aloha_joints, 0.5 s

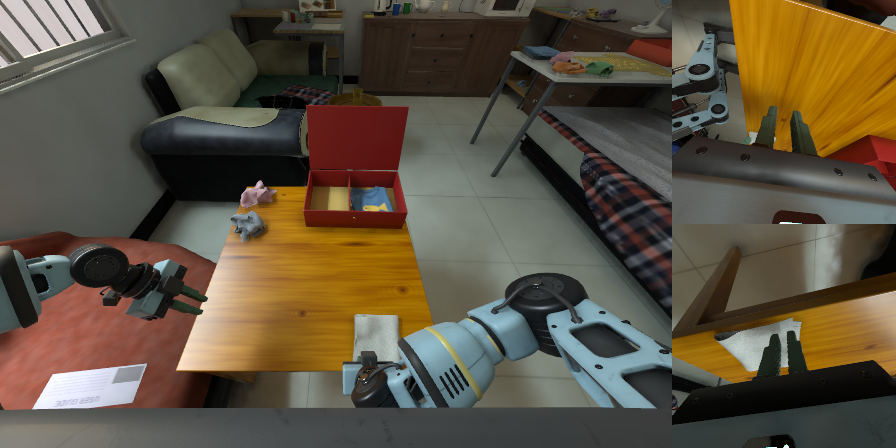R joints 88 19 -122 118 17 -87 120, 312 -71 575, 42 -1 -91, 0 100 -1, 11. L joints 114 74 -113 110 102 -48 -66, 413 329 691, -1 -42 -91, 100 -1 -1, 20. Torso joints 330. Base. Head 0 50. Camera 216 0 1226, 64 0 -77, 0 -100 0
[1.982, 1.294, -1.975, 1.915, 1.781, -0.844, -1.153, 0.18, 1.538, 0.336, -2.123, 2.066, 0.295, -1.514, 2.089, 0.10, 0.330, 0.000, 0.000, 0.000, -0.001, 0.872]

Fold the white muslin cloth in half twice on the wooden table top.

[1.982, 1.294, -1.974, 1.915, 1.781, -0.844, -1.152, 0.18, 1.697, 0.459, -2.037, 2.126, 0.638, -1.352, 1.868, 0.27, 0.330, 0.000, 0.000, 0.000, -0.001, 0.872]
